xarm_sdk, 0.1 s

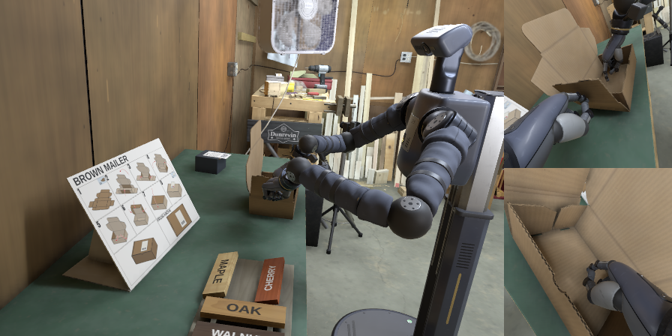R 521 -68 17, -9 -3 -100, 91 40 -9, 0, tips 32 78 94, 28 108 122, 5 40 64, -10 38 59, -22 38 55. L 513 194 85, 1 -22 -98, -64 75 -17, 0, tips 33 -78 95, 28 -110 121, 5 -40 64, -10 -37 59, -22 -37 55. Base. Camera 417 1315 579, 16 -94 -31, -98 -19 6
right.set_servo_cartesian([520.9, -68.4, 17.3, -174.9, -0.5, 113.8])
right.set_gripper_position(0)
right.move_thumb(32.4, 78.3, 94.2)
right.move_index(28.5, 107.6, 122.0)
right.move_middle(5.3, 40.5, 64.2)
right.move_ring(-9.5, 38.0, 58.8)
right.move_little(-22.0, 37.6, 54.8)
left.set_servo_cartesian([512.8, 193.9, 85.2, -169.9, -7.5, -140.6])
left.set_gripper_position(0)
left.move_thumb(32.7, -77.9, 94.6)
left.move_index(28.0, -109.5, 121.4)
left.move_middle(5.2, -40.1, 64.1)
left.move_ring(-10.0, -37.3, 58.6)
left.move_little(-22.2, -37.4, 54.5)
base.move(0.0, 0.0, 0.0)

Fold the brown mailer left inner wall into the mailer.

right.set_servo_cartesian([515.3, -71.0, -1.5, -170.0, 0.0, 114.1])
right.move_thumb(33.2, 78.2, 95.0)
right.move_index(29.4, 96.9, 125.1)
right.move_middle(5.2, 40.5, 64.1)
right.move_ring(-9.5, 38.0, 58.7)
right.move_little(-21.9, 37.7, 54.7)
left.set_servo_cartesian([524.7, 183.7, 89.4, -171.3, -4.6, -148.7])
left.move_thumb(32.8, -77.6, 95.0)
left.move_index(29.5, -110.0, 121.2)
left.move_middle(5.2, -39.7, 64.1)
left.move_ring(-10.0, -37.4, 58.6)
left.move_little(-22.0, -37.5, 54.7)
